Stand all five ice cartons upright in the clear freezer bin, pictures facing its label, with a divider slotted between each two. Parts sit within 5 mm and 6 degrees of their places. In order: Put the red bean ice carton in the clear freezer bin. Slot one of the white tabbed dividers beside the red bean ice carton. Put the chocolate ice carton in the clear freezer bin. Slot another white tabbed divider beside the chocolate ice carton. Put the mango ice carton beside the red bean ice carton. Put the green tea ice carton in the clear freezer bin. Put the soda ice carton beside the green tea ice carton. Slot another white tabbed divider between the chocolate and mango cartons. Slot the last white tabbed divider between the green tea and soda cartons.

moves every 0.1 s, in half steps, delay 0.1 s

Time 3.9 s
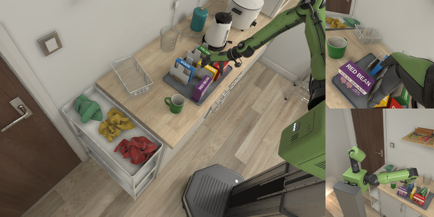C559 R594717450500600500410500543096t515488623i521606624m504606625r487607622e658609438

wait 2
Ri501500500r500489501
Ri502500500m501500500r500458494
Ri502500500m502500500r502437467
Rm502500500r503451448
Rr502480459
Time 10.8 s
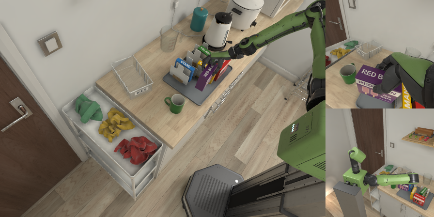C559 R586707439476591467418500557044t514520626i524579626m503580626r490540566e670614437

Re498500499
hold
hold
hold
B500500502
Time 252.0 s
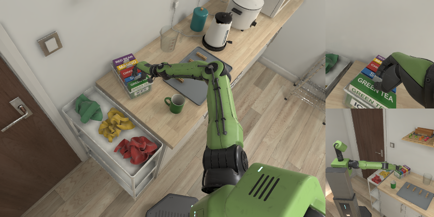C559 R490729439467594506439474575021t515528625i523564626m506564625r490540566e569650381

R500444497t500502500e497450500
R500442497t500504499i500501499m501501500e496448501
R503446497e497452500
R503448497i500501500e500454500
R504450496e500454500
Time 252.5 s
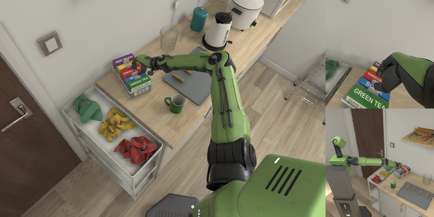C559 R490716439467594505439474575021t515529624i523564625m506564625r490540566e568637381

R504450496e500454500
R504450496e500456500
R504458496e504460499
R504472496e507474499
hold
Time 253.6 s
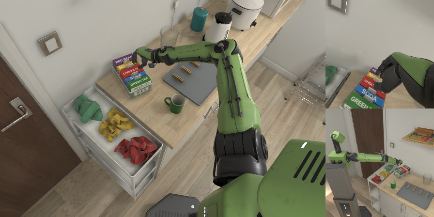C559 R490704439467594506439474575021t515529624i523565625m507564625r490540566e569624381

hold
hold
hold
hold
hold
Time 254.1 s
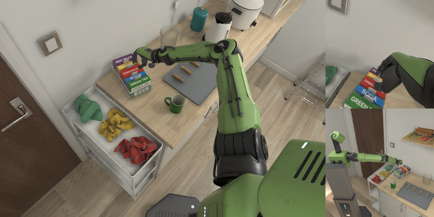C559 R490704439467594506439474575021t515529624i523565625m507564625r490540566e569624381

hold
hold
hold
hold
hold
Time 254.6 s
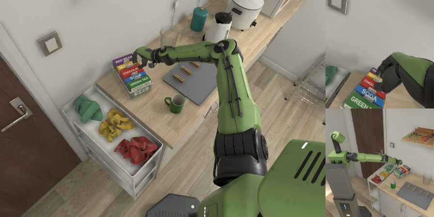C559 R490704439467594506439474575021t515529624i523565625m507564625r490540566e569624381

done
